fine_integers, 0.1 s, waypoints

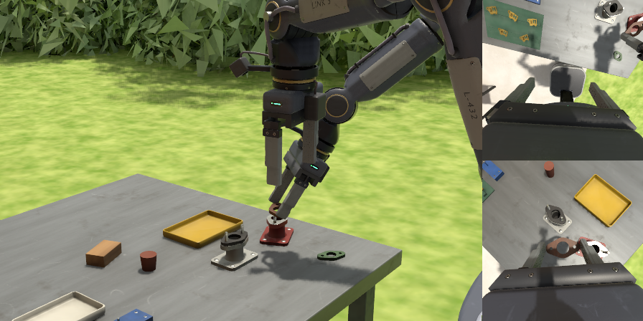R 569 -125 927, 39 30 -87, 62 -79 0, 69. L 434 100 1092, 0 0 -100, 0 -100 0, 110. Camera 10 985 1411, 48 -82 -30, -87 -50 0
56867,-12477,92699,-27281,-9393,-7301,6860,43443,9958,109170,-31408,-4,34,11000

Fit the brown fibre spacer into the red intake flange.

59201,-16587,92561,-28646,-6481,-7669,6160,43439,9937,109173,-31411,-3,16,11000
